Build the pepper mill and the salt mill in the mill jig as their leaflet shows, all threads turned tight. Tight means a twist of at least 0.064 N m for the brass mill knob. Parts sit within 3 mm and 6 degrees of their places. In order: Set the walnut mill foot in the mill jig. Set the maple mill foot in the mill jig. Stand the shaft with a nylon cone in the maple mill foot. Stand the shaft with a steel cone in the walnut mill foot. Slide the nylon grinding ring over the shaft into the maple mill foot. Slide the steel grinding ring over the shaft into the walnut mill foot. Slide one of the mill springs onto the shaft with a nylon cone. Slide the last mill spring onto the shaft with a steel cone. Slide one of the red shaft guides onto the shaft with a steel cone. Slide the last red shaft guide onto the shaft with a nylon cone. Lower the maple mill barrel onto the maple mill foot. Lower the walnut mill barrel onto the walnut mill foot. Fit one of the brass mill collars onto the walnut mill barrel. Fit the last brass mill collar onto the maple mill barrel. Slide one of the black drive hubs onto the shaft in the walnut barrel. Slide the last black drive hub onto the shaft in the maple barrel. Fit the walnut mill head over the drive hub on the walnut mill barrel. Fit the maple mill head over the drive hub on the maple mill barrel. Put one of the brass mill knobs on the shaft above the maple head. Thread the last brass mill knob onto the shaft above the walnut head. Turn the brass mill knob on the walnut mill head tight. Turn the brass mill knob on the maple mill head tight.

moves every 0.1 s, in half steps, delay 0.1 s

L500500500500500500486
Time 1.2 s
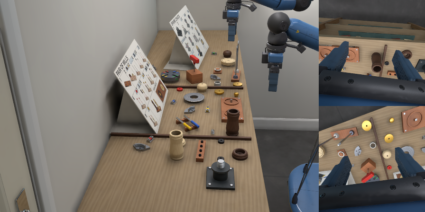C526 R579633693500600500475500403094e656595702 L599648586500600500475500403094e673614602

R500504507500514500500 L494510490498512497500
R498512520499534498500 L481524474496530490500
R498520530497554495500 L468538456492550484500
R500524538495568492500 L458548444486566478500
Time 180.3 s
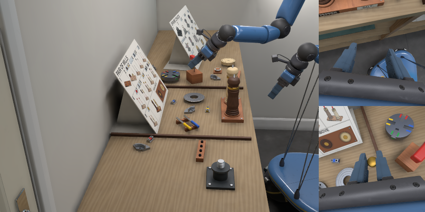C526 R534664692432571521530500596021e643631716 L618679634457587525550500587063e720641634

B472496499
B487498500
hold
hold
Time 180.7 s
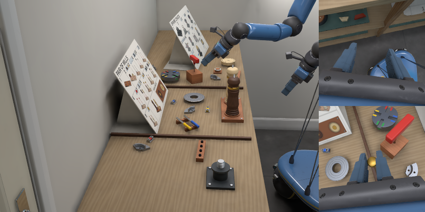C526 R547664697432571521530500596021e656631722 L631679640456587525550500587063e733641639

R505488466502488499500 B499500500
R521466435500474500500
R536448411498466501500
R542442398500460500500
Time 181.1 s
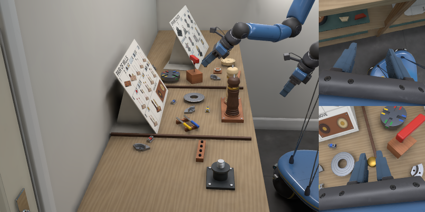C526 R547662689431571515520500598021e657632720 L629680639457587525550500587063e732641639

R537444389500458500500
R532448385500456500500
R534450384499456498500
R537452389499458498500
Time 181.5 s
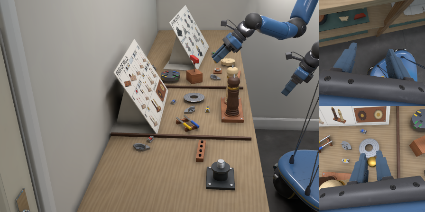C526 R557650666430571493489499599021e659631716 L630679639457587525550500587063e733641639

R537464406500464500500
R536478425498472501500
R521492458498484501500
hold
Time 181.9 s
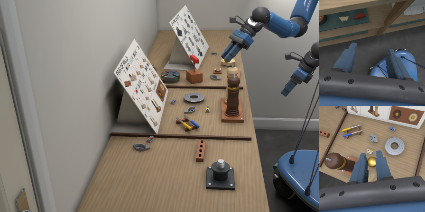C526 R565642645434571474463500593021e659629710 L630679639457587525550500587063e733641639

hold
hold
hold
hold
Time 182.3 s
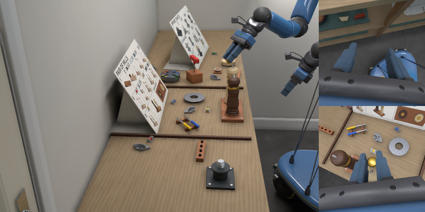C526 R565642643435571472461500592021e659629710 L630679639457587525550500587063e733641639

hold
R501498502
hold
hold
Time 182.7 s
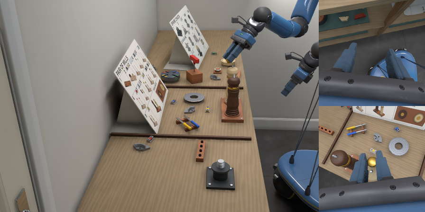C526 R565642643435571472461500592021e659629710 L630679639457587525550500587063e733641639

hold
hold
R519502500
R534506498
R527512497
